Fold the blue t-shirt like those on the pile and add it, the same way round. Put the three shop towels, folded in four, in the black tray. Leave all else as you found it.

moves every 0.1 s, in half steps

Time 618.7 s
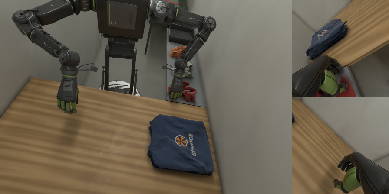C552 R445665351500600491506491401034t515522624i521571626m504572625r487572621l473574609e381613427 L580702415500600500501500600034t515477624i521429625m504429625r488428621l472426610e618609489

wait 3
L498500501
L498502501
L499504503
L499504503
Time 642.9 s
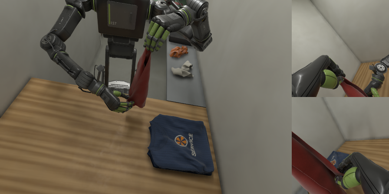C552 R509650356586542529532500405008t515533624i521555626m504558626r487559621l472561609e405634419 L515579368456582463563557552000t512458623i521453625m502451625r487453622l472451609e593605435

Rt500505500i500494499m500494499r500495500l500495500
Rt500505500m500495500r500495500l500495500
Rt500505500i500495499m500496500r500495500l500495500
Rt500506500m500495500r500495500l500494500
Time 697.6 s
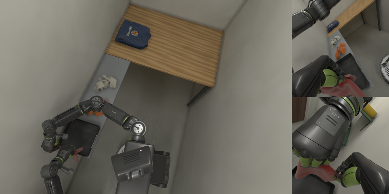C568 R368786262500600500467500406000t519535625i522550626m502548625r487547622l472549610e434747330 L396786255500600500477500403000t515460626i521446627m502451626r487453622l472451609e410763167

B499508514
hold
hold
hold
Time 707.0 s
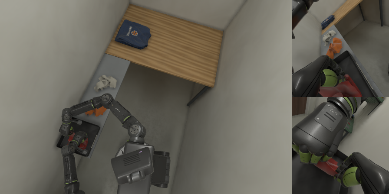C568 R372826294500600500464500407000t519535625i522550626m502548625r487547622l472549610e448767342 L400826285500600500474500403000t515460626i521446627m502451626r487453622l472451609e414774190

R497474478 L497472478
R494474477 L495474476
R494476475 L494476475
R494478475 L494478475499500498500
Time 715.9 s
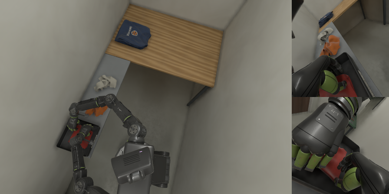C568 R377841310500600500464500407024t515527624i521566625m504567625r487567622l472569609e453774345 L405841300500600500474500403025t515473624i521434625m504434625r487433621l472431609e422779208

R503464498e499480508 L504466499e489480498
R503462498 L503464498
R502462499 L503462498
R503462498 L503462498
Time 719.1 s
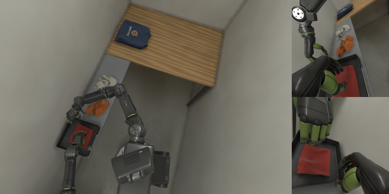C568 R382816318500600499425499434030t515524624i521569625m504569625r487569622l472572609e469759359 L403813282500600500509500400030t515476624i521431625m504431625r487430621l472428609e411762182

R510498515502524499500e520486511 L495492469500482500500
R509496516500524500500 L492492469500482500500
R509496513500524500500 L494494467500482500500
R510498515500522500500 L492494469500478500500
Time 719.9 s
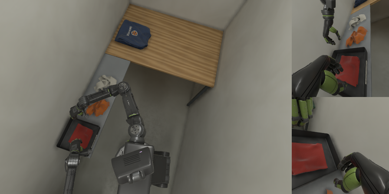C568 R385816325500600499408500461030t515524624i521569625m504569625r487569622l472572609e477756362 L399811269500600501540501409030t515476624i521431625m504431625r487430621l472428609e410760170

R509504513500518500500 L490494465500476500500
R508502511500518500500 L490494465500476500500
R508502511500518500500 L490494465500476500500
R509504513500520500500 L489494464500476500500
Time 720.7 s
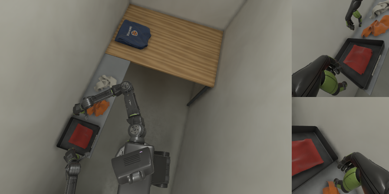C568 R387819331500600499401500486030t515524624i521569625m504569625r487569622l472572609e481756363 L394809255500600500569501427030t515476624i521431625m504431625r487430621l472428609e412760159

R507508510500518500500 L488492462500476500500
R507508510500518500500 L487492460500476500500
R507508510500520500500 L487494460500476500500
R507508510500520500500 L485496462500476500500
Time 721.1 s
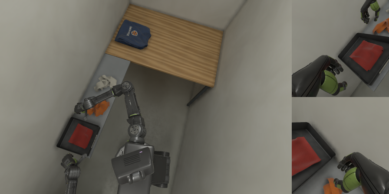C568 R389822334500600499400500503030t515524624i521569625m504569625r487569622l472572609e482757364 L390808246500600501582501443030t515476624i521431625m504431625r487430621l472428609e414760154

R507508510500518500500 L485494462500476500500
R506508508501516502500 L486494463500478500500
R506506505501514502500 L489494466500480500500
R505504504502512499500 L490496473500484500500
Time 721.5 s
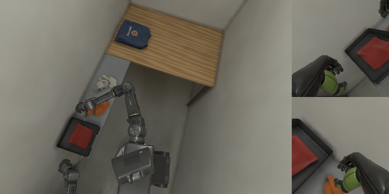C568 R390824336500600499401500514030t515524624i521569625m504569625r487569622l472572609e483758364 L387807239500600501590500457030t515476624i521431625m504431625r487430621l472428609e415760150

R504502502502510499500 L492496479500488500500
R502502499
R502500499
hold
hold
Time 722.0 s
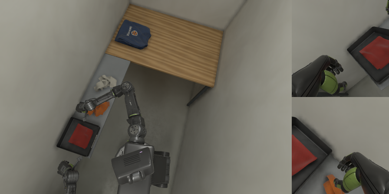C568 R390825337500600500402500517030t515524624i521569625m504569625r487569622l472572609e483758364 L386807237500600501592500461030t515476624i521431625m504431625r487430621l472428609e415760149

R502502499t500499500i500501500m500501500r500502500l501502500 L502498496
R500508500
R500516500i500501500l500501500
R500520500500498500500
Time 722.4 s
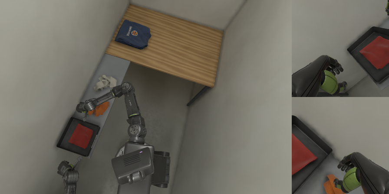C568 R390827337500600500402500517032t515524624i521570625m504570625r487571622l473573609e482759363 L386807237500600501592500460030t515476624i521431625m504431625r487430621l472428609e416760149

R498524501
R500526503501498502500
R500528503501498502500
R500528500500498500500
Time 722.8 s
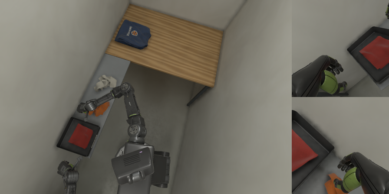C568 R389833338500600500401500516032t515523624i521570625m504570625r487571622l472573609e481761363 L386807237500600501592500460030t515476624i521431625m504431625r487430621l472428609e416760149

R500528500500498500500
R502526499
R502526499
R502528499
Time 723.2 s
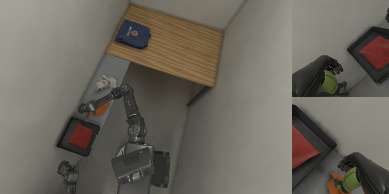C568 R389840338500600500401500515032t515523624i521570625m504570625r487571622l472573609e480763362 L386807237500600501592500460030t515476624i521431625m504431625r487430621l472428609e416760149

R502526499e489506495
R503522500
R502514499
R502512499
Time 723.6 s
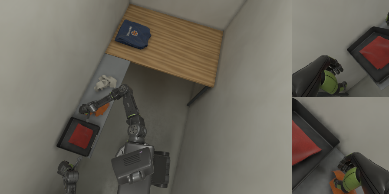C568 R389845338500600500401500515032t515523624i521570625m504570625r487571622l472573609e479765361 L386807237500600501592500460030t515476624i521431625m504431625r487430621l472428609e416760149

hold
hold
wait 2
Rt500504500i500496500m500495500r500495500l500495500
hold
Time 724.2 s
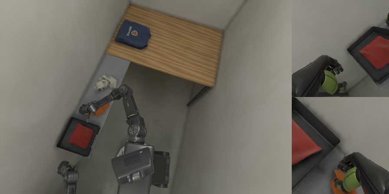C568 R389846338500600500401500515030t515524624i521570625m504569625r487570622l472572609e478765361 L386807237500600501592500460030t515476624i521431625m504431625r487430621l472428609e416760149

Rt500504500i500496500m500495500r500495500l500495500
Rt500503500i500496500m500495500r500495500l500494500
Rt500503500i500496500m500495500r500495500l500494500
Rt500503500i500495500m500495500r500495500l500494500
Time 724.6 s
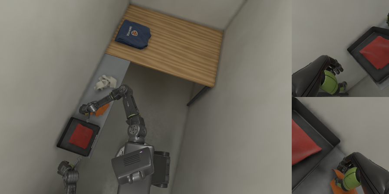C568 R389846338500600500401500515019t515529624i521564625m504562625r487563622l472564609e478765361 L386807237500600501592500460030t515476624i521431625m504431625r487430621l472428609e416760149

Rt500503500i500495500m500495500r500495500l500494500
Rt500504500i500495500m500495500r500495500l501494500
Rt500504500i500495500m500495500r500494500l501494500
Rt500504500i500495500m500495500r500494500l500494500
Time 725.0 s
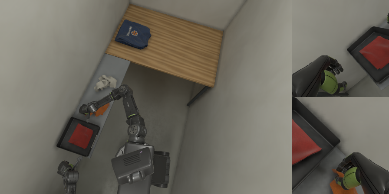C568 R389846338500600500401500515009t515533624i521558625m504556625r487557622l473556610e478765361 L386807237500600501592500460030t515476624i521431625m504431625r487430621l472428609e416760149

Rt500504500i500495500m500495500r500494500l500494500
Rt500504500i500495500m500495500r500494500l500495500
Rt500504500i500494500m500495500r500494500
Rt500505500i500494499m500495500
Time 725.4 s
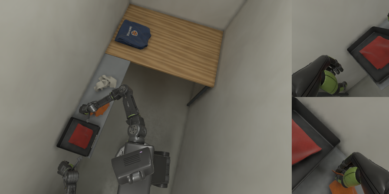C568 R389846338500600500401500515000t515536625i521552626m504550626r487549622l472550610e478765361 L386807237500600501592500460030t515476624i521431625m504431625r487430621l472428609e416760149

Rt500506500i500494499
Rt500505499i500496499m500498499
Rt502517494i499490496m501494496
Rt503530487i498483493m501490495
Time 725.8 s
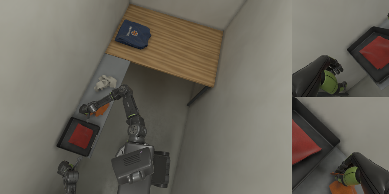C568 R389846338500600500401500515000t515537625i522551626m504549626r487547622l472549610e478765361 L386807237500600501592500460030t515476624i521431625m504431625r487430621l472428609e416760149

Rt505539480i497478489m501488493
Rm502489494
hold
Rt505537481
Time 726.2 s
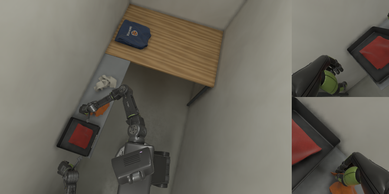C568 R389846338500600500401500515000t515538625i521551626m502547625r487547622l472549610e478765361 L386807237500600501592500460030t515476624i521431625m504431625r487430621l472428609e416760149

hold
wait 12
R503492498
R503484498
R505472497
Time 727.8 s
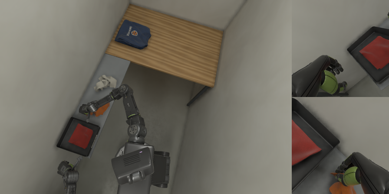C568 R389844338500600500401500515000t515538625i521551626m502547625r487547622l472549610e479765361 L386807237500600501592500460030t515476624i521431625m504431625r487430621l472428609e416760149

R506464498500498500500
R507460500
R507460500
R508462497
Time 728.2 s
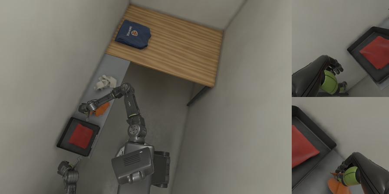C568 R391836338500600500401500514000t515538625i521551626m502547625r487547622l472549610e482761363 L386807237500600501592500460030t515476624i521431625m504431625r487430621l472428609e416760149

R506462498
R505462497
R506462498
R506468498
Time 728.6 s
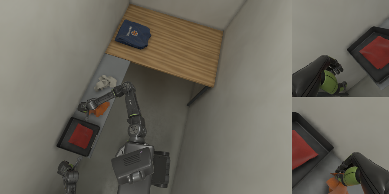C568 R391830338500600500401500514000t515538625i521551626m502547625r487547622l472549610e484759364 L386807237500600501592500460030t515476624i521431625m504431625r487430621l472428609e416760149

R505478497
R503488498
hold
hold
hold
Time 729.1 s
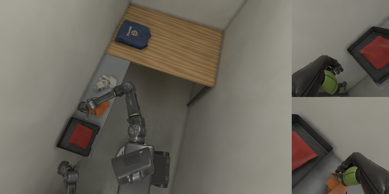C568 R392827338500600500401500514000t515538625i521551626m502547625r487547622l472549610e485758364 L386807237500600501592500460030t515476624i521431625m504431625r487430621l472428609e416760149

hold
R504488499501500502500 L499496496
R508476501502498503500 L498494494502500499500
R512464504502498503500 L496492491504500499500
R514456502501498504500 L496492488504500499500
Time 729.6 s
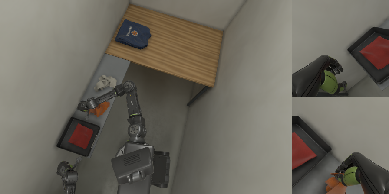C568 R393824339499600501401499513000t515538625i521551626m502547625r487547622l472549610e487756365 L385807236500600501592500460030t515476624i521431625m504431625r487430621l472428609e416759148

R515450504501498504500 L496492488504500499500
R517446503502498506500 L494490487505500497500
R517444503500498507500 L494490487505502497500
R515444504499498506500 L494490487504502499500e505492487
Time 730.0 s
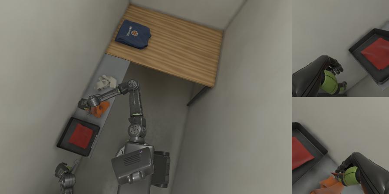C568 R396812340494600501401494512000t515538625i521551626m502547625r487547622l472549610e494752366 L384805234502600505592500460030t515476624i521431625m504431625r487430621l472428609e417759145

R514444502501498504500 L494492487504500499500e505494487
R513444501502498506500 L494492487506500498500e505492487
R513444501502498506500 L495492489505500497500e505494487
R512442499502496506500 L496492488505500497500e506500488
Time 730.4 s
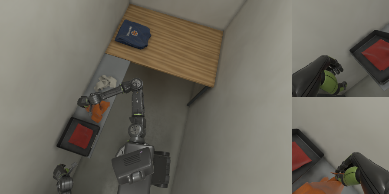C568 R398800341489599502401489510000t515538625i521551626m502547625r487547622l472549610e499750367 L382803232504600508591500460030t515476624i521431625m504431625r487430621l472428609e419757141

R509442496500496507500 L495492489506500498500
R509444496500496507500 L494494487504500499500
R508444494500494507500 L495492489506502498500
R508442494500494507500 L497492490506502498500
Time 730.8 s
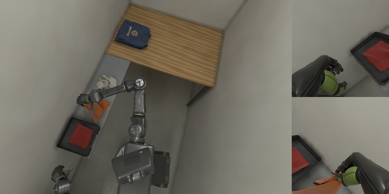C568 R400789341484599502402484506000t515538625i521551626m502547625r487547622l472549610e503747367 L381802230505599512591500459030t515476624i521431625m504431625r487430621l472428609e420758139

R508442494499494508500 L497494490507500500500
R507442493499492508500 L496494491507500500500
R506440491500492507500 L497494492506500498500
R505440489500492507500 L497494492506500498500
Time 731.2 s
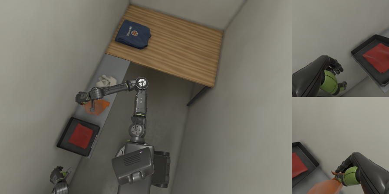C568 R400776340478598500402478501000t515538625i521551626m502546625r487547622l472549610e506746366 L380801229506598517591501459030t515476624i521431625m504431625r487430621l472428609e422758136

R505440489499492508500 L497494490507500500500
R505440489499492508500 L497494490507502500500
R505440489500492510500 L499494491506502498500
R504442488501492509500 L497494492508500497500
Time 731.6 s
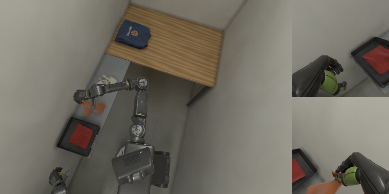C568 R401764338472596498404472496000t515538625i521551626m502546625r487547622l472549610e507745366 L379800227507597522591502458030t515476624i521431625m504431625r487430621l472428609e424758134

R504442488500494507500 L497494492506500498500
R502442486499494508500 L497496492507500500500
R502442486500492510500 L497494492507500500500
R503444483500492510500 L497494490506500498500
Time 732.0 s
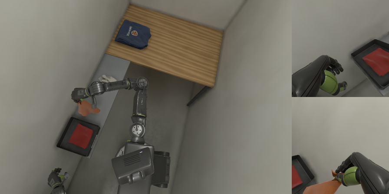C568 R401752336466594497407466491000t515538625i521551626m502546625r487547622l472549610e505745366 L378799226508596526591504458030t515476624i521431625m504431625r487430621l472428609e425759131

R503446483499492508500 L497494490506502498500
R501448484500492507500 L497494490507502500500
R501450484500492507500 L496492491507500500500
R502450482500492510500 L495494489508500497500
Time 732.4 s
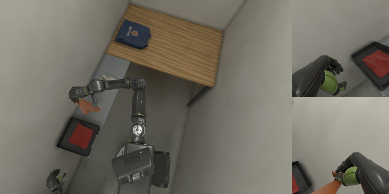C568 R400741333461592494409460486000t515538625i521551626m502546625r487547622l472549610e502744367 L377798225509595531591505458030t515476624i521431625m504431625r487430621l472428609e427759129

R501452477499490508500e483492497 L496492488510500497500
R498450477499488508500e479490498 L495492486512498499500
R496450471499486508500e474490498 L494492485512498499500
R495452465497486507500 L494492485512498496500
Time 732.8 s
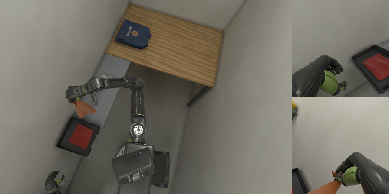C568 R400731328456589490414454478000t515538625i521551626m502546625r487547622l472549610e497742366 L376797223510592538591507459030t515476624i521431625m504431625r487430621l472428609e430760126

R494450460497486507500 L492490486513498498500
R493454459499486508500 L492492486513498498500
R490460455497486510500 L495492486512498499500
R491464453496486508500 L495490486512498499500
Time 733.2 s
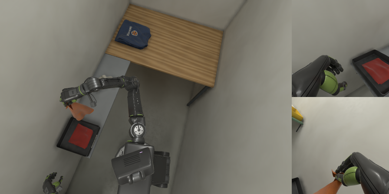C568 R397721319452586483419449470000t515538625i521551626m502546625r487547622l472549610e489740365 L374795220511588547592509461030t515476624i521431625m504431625r487430621l472428609e432760123

R491474453497488507500 L495492486512498499500
R489482456499490506500 L495494489510500497500
R488486455499492506500 L496494491509500499500
R488488455500492503500e469488490 L497494492507500500500
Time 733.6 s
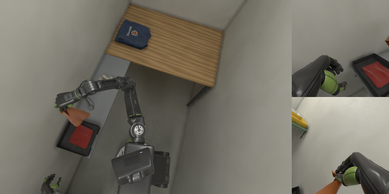C568 R395717310451584478423446465000t515538625i521551626m502546625r487547622l472549610e482739364 L372794219512584553592510462030t515476624i521431625m504431625r487430621l472428609e435761122

R487490453500494503500e471486491 L500496493504500499500
R487490453498494501500 L500494493504498499500
R487492450498494501500 L497494492504498499500
R484494450498494501500 L498496494506500498500
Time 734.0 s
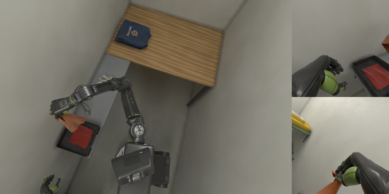C568 R391715299451583475426445462000t515538625i521551626m502546625r487547622l472549610e475736362 L371793217512582556592512463030t515476624i521431625m504431625r487430621l472428609e436761121

R483494448500496503500 L498494494506500498500
R483492448500496503500 L498494494504500499500
R485492447501494502500 L498496494506500501500
R484494446500494500500 L501496494506500501500
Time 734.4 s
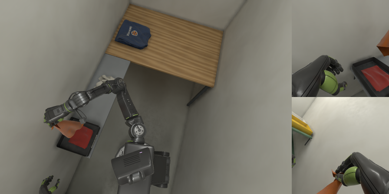C568 R387714288451583473428444459000t515538625i521551626m502546625r487547622l472549610e467734358 L371792216513579560592512464030t515476624i521431625m504431625r487430621l472428609e437762120

R482496444498494501500 L501496494504498499500
R481496445500494503500 L500496497506498498500
R481498449 L502498499506500498500
R484498453498496501500 L502498499
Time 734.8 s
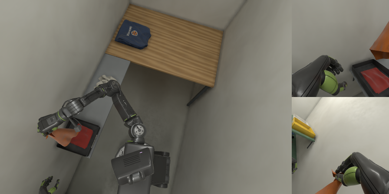C568 R383714276452583471430444456000t515538625i521551626m502546625r487547622l472549610e458732352 L370792216513577563593513465030t515476624i521431625m504431625r487430621l472428609e438763119

R487498460498496501500e477490482 L502498499503500500500
R492498471
R498496487
hold
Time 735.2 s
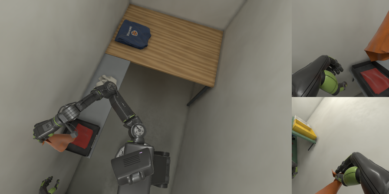C568 R380714269452582470431443455000t515538625i521551626m502546625r487547622l472549610e454730349 L370792215513576564593514465030t515476624i521431625m504431625r487430621l472428609e438763119

R503498500
hold
R503498500
hold
